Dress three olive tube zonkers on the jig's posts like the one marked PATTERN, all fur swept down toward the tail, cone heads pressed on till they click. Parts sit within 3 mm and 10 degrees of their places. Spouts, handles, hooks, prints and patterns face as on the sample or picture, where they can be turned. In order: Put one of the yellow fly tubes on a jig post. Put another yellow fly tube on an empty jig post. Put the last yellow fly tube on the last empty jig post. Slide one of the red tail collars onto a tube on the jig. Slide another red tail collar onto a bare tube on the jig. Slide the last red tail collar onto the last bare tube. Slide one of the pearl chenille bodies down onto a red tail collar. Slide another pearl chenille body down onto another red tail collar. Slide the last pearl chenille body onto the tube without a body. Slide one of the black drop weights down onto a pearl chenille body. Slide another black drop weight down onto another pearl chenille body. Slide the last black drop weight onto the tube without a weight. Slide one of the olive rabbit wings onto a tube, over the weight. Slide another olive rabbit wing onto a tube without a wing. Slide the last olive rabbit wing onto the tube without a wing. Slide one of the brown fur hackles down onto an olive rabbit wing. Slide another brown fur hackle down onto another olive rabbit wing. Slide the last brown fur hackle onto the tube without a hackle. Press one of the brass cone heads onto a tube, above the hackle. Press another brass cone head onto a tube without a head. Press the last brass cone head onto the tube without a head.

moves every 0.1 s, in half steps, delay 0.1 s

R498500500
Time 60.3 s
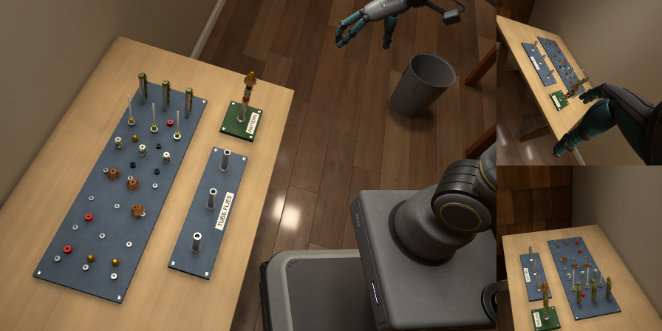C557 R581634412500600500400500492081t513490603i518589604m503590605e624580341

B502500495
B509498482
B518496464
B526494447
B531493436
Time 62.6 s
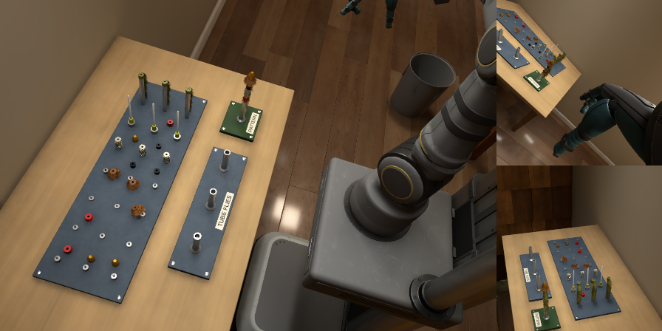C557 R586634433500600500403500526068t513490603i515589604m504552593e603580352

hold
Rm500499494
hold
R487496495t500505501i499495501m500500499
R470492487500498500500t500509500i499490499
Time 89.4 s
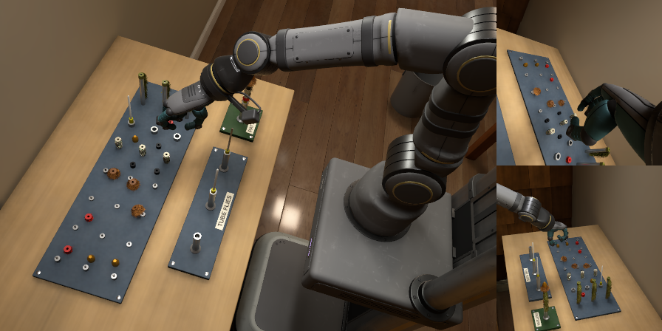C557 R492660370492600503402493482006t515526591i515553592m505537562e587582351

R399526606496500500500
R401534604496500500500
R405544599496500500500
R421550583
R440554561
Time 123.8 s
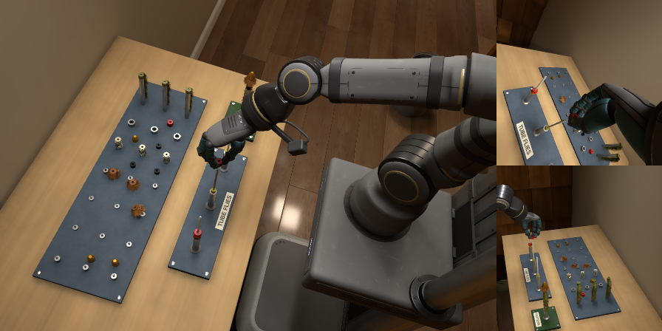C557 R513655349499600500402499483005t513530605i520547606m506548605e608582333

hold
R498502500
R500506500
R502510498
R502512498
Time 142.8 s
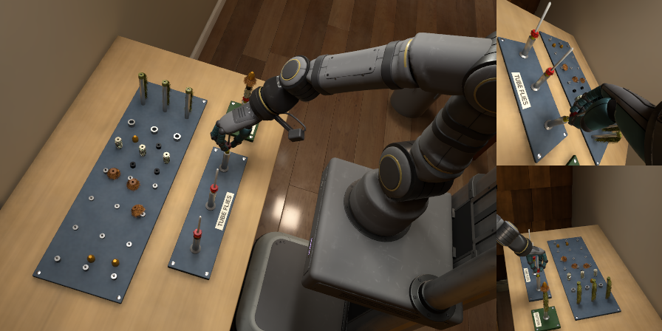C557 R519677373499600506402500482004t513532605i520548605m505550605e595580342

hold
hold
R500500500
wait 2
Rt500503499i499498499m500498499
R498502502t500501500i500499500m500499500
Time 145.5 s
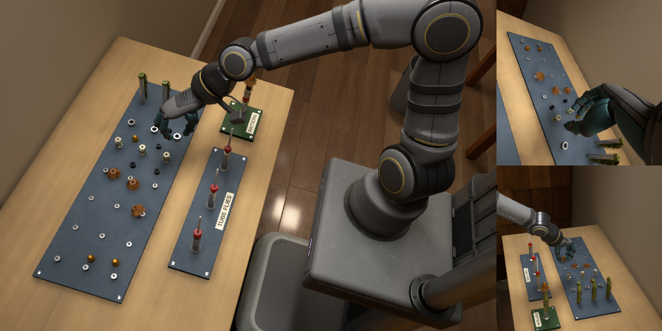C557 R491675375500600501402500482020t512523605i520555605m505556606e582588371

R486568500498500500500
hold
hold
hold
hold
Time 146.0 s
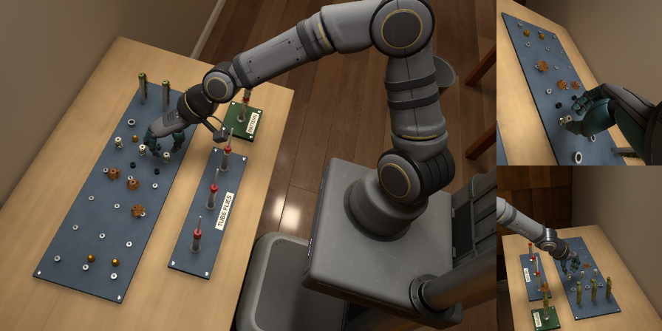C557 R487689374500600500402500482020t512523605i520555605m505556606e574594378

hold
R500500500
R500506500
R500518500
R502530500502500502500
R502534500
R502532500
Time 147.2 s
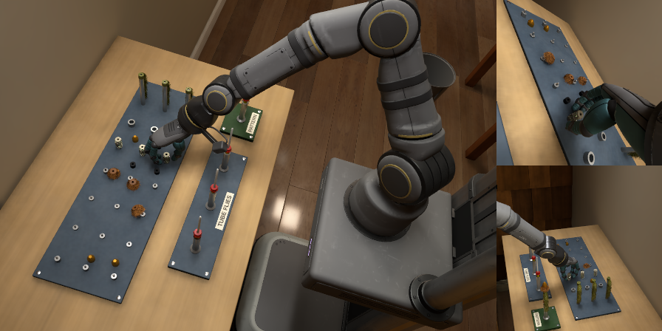C557 R487696374499600501402500482020t512523605i520555605m505556606e571597380

hold
Rt500507500i500494500m501494500
hold
Rt500507500i499494500m500494500
Rt500506500i499494500m500494500
Rt500502500i500494500m500494500
Rt500501499i500496499m500494499
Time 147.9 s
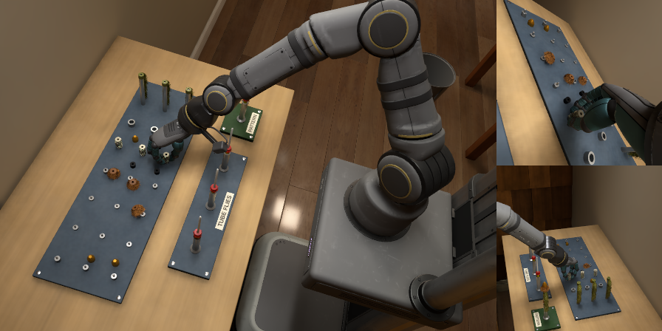C557 R487696374499600501402500482007t512529605i520549606m506549606e571597380

Rt501507498m500498499
Rt501512496m499498497
R500488500i499498499m499498498
R500466500i499496499m499496498
R506432499
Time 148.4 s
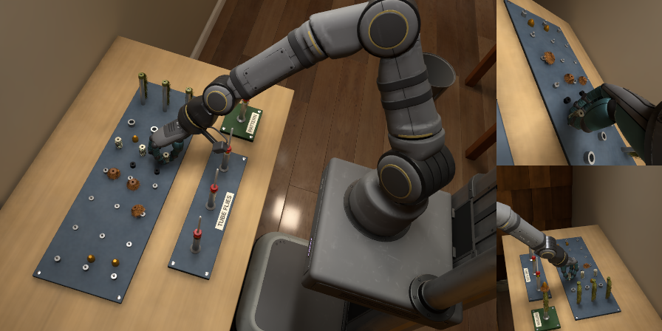C557 R487696374500600501402500482004t512531605i521547606m505547605e571597380

R516398500t501509498i499495498
R536378500
R556370500e591436431
R572378498e595438411
R582392497500500498500e580444370
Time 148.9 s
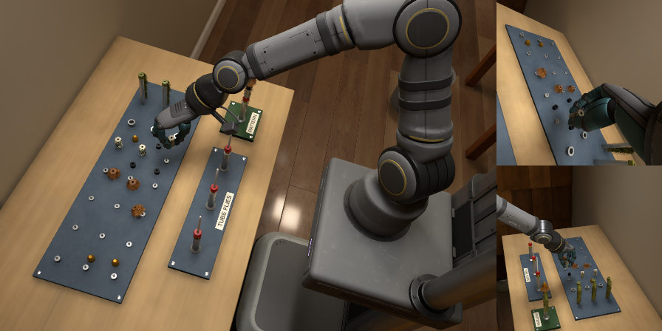C557 R491678374499600501402499482003t512531605i521547605m505547606e582588373

R590410496500500496500e545460312
R598420495e519484272
R602428493e507510280
R590444494498498504500e512522338
R570466496
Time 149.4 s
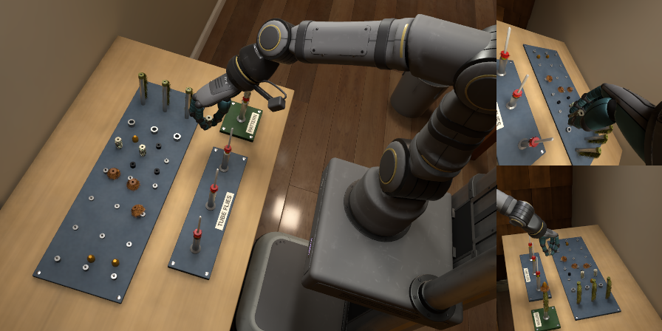C557 R509659374502600501401502483003t512531605i521547605m505547606e592581338

R544486499
R522496500498500500500
hold
hold
hold
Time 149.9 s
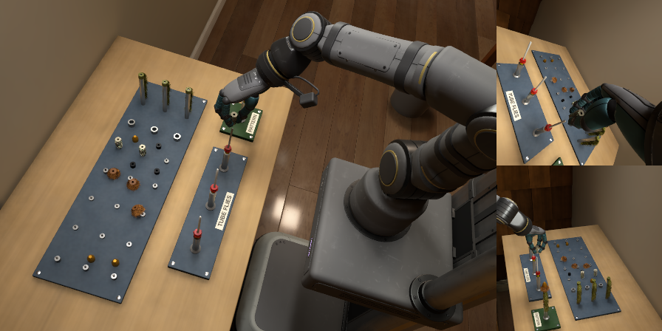C557 R519655373499600500402499482003t512531605i521547605m505547606e594584325

R498500502
R498504502
R500508502
R502512502
R502514500
R502514500
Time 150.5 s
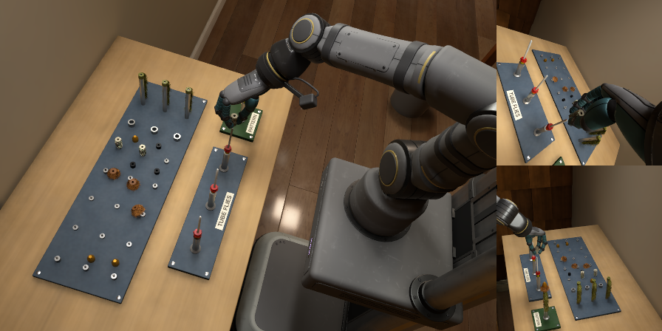C557 R519656373500600500402500482003t512531605i521547605m505547606e594584326

R500516500
R500516502
R500516502
R500516502
R500514500
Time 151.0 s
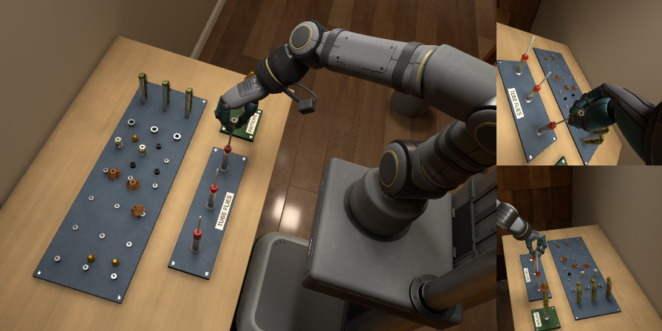C557 R519660373500600500402500482003t512531605i521547605m505547606e594583327

R498512500
hold
hold
hold
hold
R500524502
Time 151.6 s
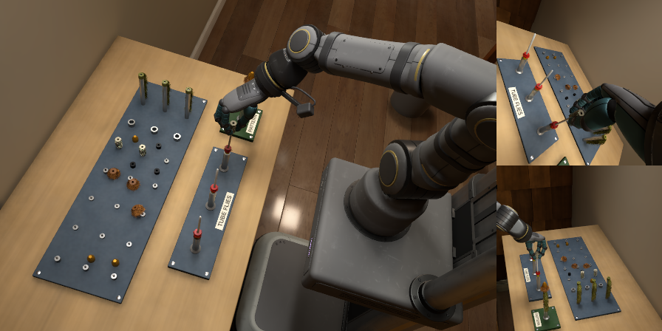C557 R519661372499600500402500482003t512531605i521547605m505547606e594583329

R500546502
R500564502
R500564502
R500558502
R500548502
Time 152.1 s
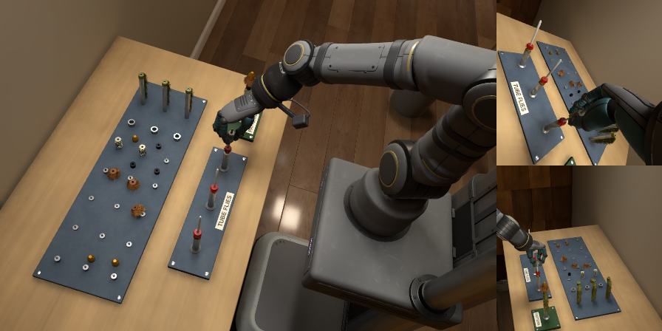C557 R519671373500600500402500482003t512531605i521547605m505547606e594581336

R498532502
hold
hold
hold
hold
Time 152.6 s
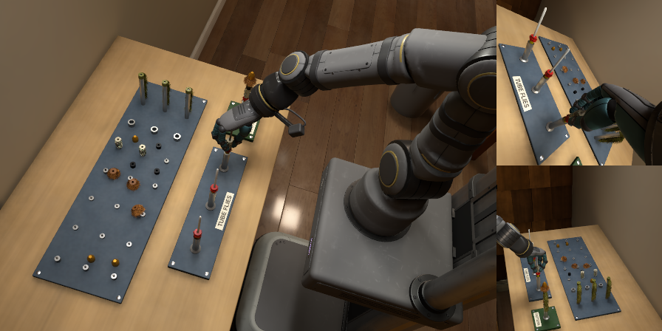C557 R519676373500600500402500482003t512531605i521547605m505547606e593581343

Rt501505499i499497499m500498499
R500502502t499500500i500499500m500499500
Rt500499500i500501500m500501500
Rt500499500i500502500m500502500
Rt500499500i500503500m500503500
R498496500t500498500i500503500m500503500
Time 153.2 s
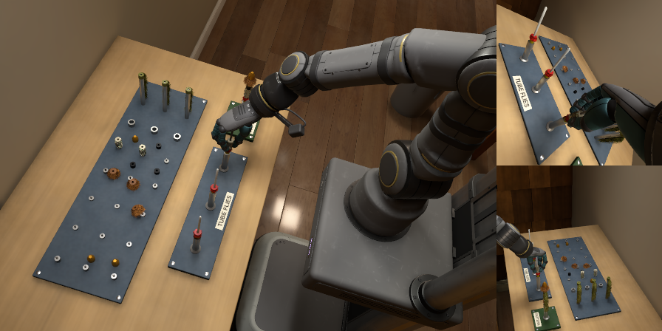C557 R519676373500600500402500482007t512529606i521548606m505549606e593581343

R498476500t501493499i500507500m500507500e498502468
R498452500t501494499m500505500e499506440
R500416502e502514409
R500392500t500499500i499501500e505520403
R494388503e505520421
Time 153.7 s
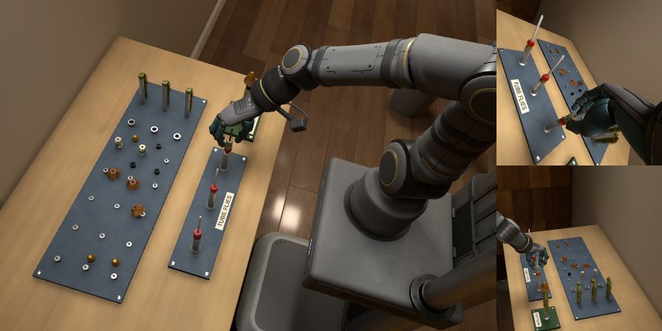C557 R519670373499600500402499482020t513523605i521555606m505555606e593581336

R484404502
R455446507500500498500
R423486511
R405518513500500498500
R401532513
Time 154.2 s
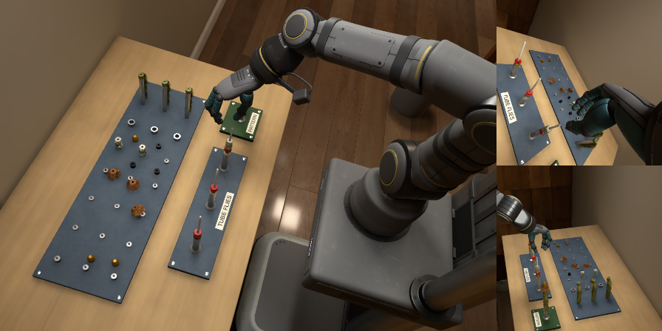C557 R514654373501600501402501482020t513523605i520555606m505556606e593583330

R403536513e499504705
R395544512499500506500e474528700
R385562511e436548664
R381586511e403562620
R386602509e389570583
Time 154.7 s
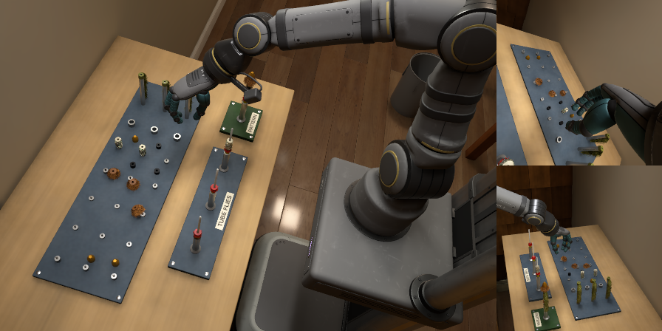C557 R495661376500600500402500482020t513523605i520555606m505556606e589584366

R402612509502500500500e390572559
R418616507
R444608504
R466590502
R486558500
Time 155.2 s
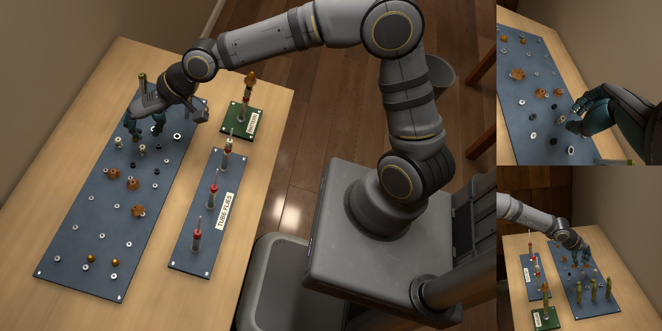C557 R476682378500600500402500483020t513523605i520555606m505556606e569597379

hold
hold
hold
hold
hold
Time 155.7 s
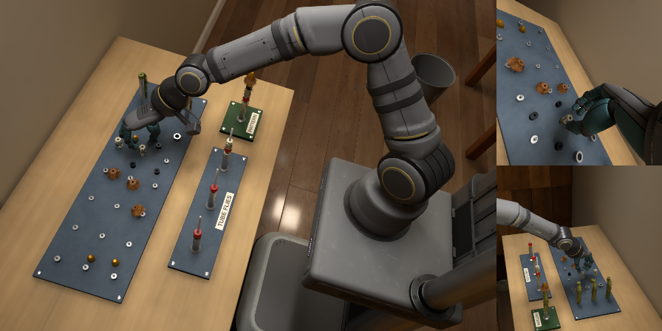C557 R474689378500600500402500482020t513523605i520555606m505556606e565601380

hold
R498512500
R498524500
R500534500
R500532500
R502530500
R500524500
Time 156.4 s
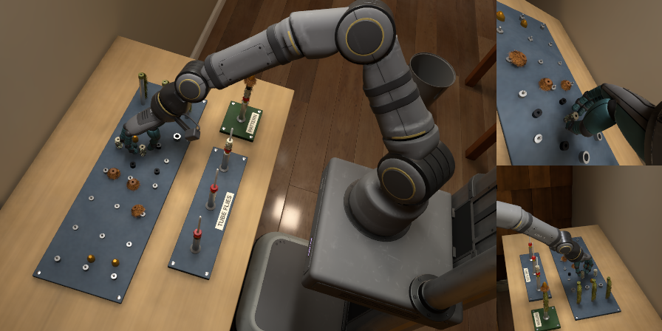C557 R474694378500600500402500482020t513523605i520555606m505556606e564603381

R500516502
hold
hold
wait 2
Rt500507500i500494500m501494500
hold
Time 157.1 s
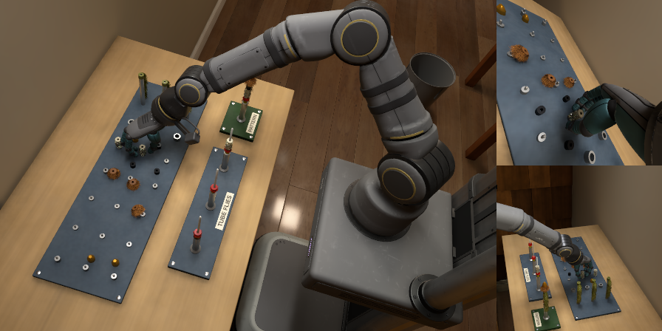C557 R474697378500600500402500482020t513523605i520555606m505556606e563604382

Rt500507499i500494499m500493499
Rt500506499i500494499m500493499
Rt500501500i500494500m500494500
Ri500499500m500499500
Rt501506498i499499499m500499498
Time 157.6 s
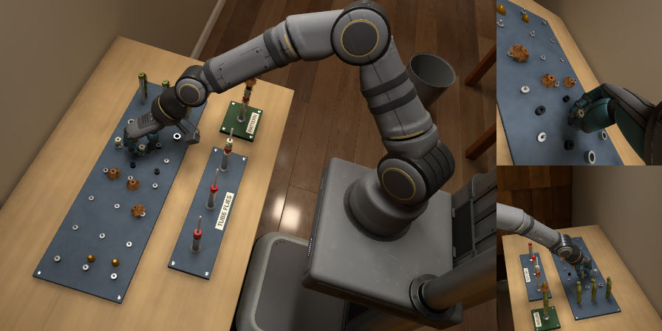C557 R474697378500600500402500482006t512529605i520548606m506547606e563604382

R500500500t501509497m499498498
R500488500i499498499
R500464500t501508498i499495499m500496499
R508432495
R521402486
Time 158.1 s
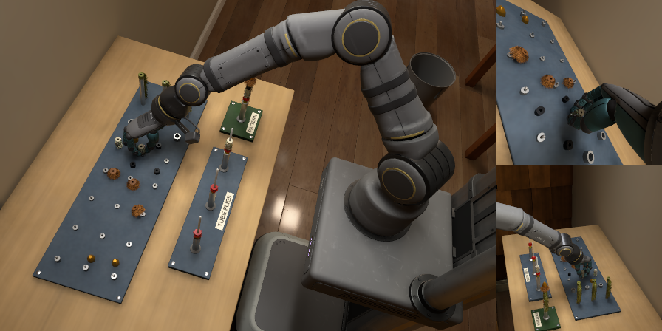C557 R474695378500600500402500482004t513531604i520549606m505547605e563603381

R539384471
R558380457
R572386446
R583396436
R587412436
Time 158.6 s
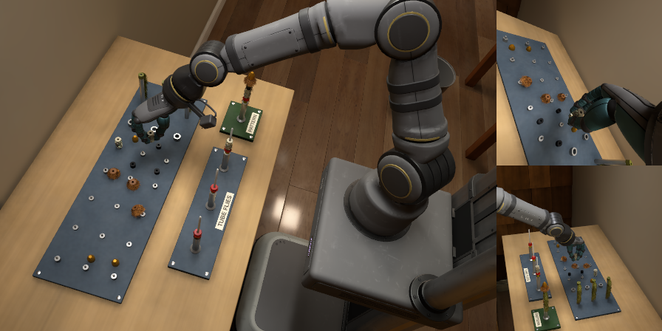C557 R481674372499600500402499483004t513530605i520548606m506547606e576591373

R586428438
R582446442500498496500
R584456440e549486293
R591458431e553514273
R587462430e563532306
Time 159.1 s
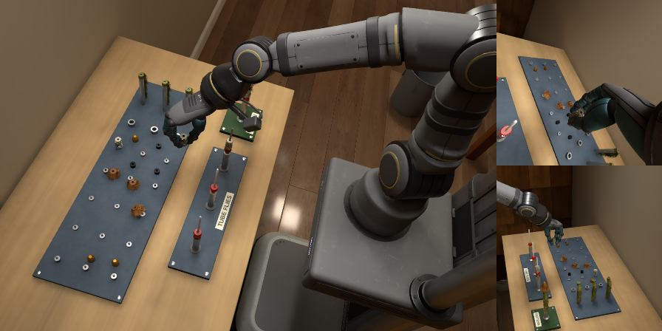C557 R498660360501600501402501482004t513530605i520548606m506547606e592580347

R576472439e565538362
R554488460496500502500e550528422
R528498479
R511500491498500500500
R502500498
